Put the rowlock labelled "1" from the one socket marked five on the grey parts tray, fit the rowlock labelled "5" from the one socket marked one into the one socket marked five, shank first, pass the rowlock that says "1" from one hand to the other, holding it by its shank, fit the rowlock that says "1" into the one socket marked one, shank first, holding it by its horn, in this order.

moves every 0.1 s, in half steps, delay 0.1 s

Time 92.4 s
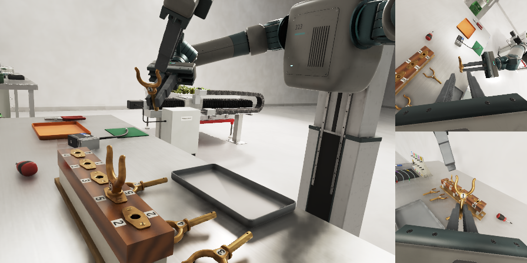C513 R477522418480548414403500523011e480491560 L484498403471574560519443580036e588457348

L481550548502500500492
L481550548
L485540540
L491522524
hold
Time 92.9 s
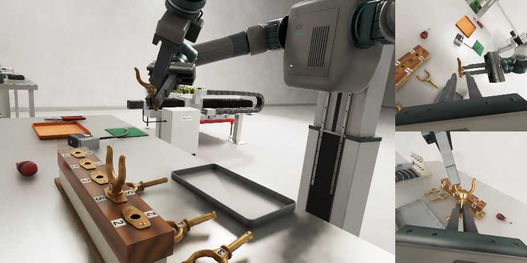C513 R476522418480548414403500523011e480491560 L480508411471574561519442579028e583462350

hold
L502498504500500500472
L502498502
hold
L502498502
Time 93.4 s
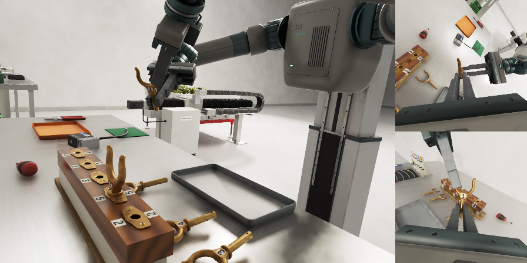C513 R476522418480548414403500523011e480491560 L480509412471574561519442579010e583463351

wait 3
R502496502498500502534
hold
hold
R502500504500500500500
R504498506
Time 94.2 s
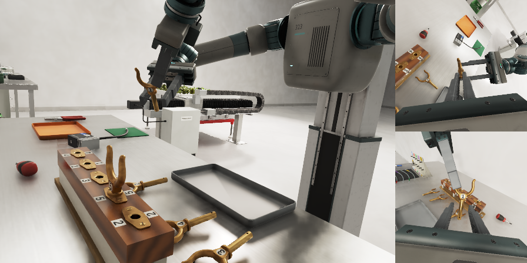C513 R476522418479547414403499523045e480492561 L480509412471574561518442579010e582463351

R506492516
R509482532 L502496502500502502500
R517464560 L500496500
R522450589 L498498494496504504500
R526440607 L490500480492510506500
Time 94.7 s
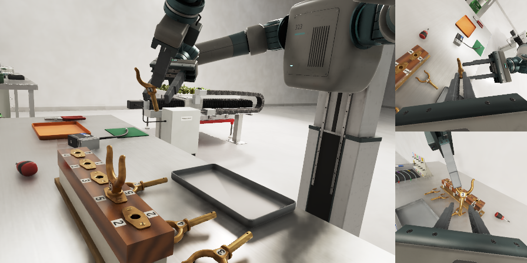C513 R478519424479547414403500523045e480491565 L480509411471574561519442579010e582463351

R527438611 L481504466486518510500
R524448593 L471506449480526514500
R518462566 L465510437476530515500
R511478536 L464512431474534517500e455492529
R506490516 L464512427474534517500e453490531
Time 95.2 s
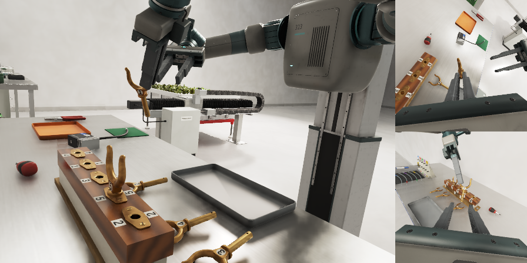C513 R482508443479547414403500523045e482483583 L475510402474579556536454581010e578463353

L464510427474534519500e453488531
L462510427474534519500e449486535
L462508429472534519500e451488537
L462508429472534519500
L462508429472534519500
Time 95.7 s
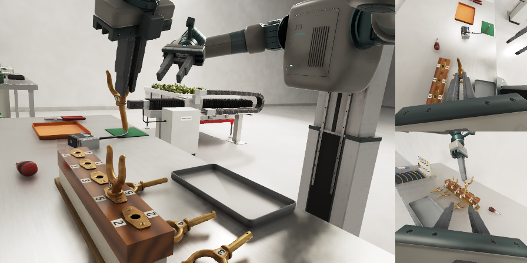C513 R482508444479547414403500523045e482482585 L467513389477584548558472576010e568460359

L462510429474532517500
L464510433474532517500
L467514439476528515500
L477522455482522514500
L487530472488512508500
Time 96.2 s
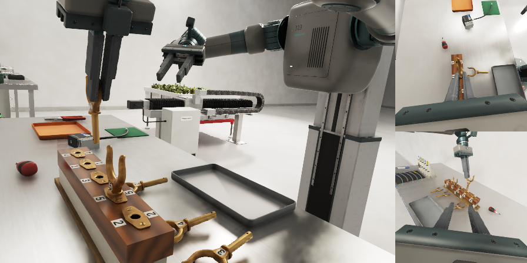C513 R482508444480547414403500523045e482482585 L458516373476590537578495562010e559459368

L494530488494506506500
L500522494
L504512500
L504504502500500500500
L504498502
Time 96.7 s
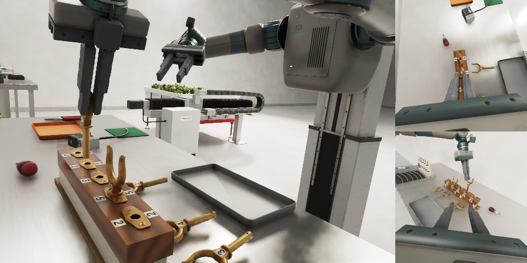C513 R482508444480547414403500523045e482482585 L457522370475591534581500559010e557462370

hold
hold
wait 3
L506494502
hold
L506494500
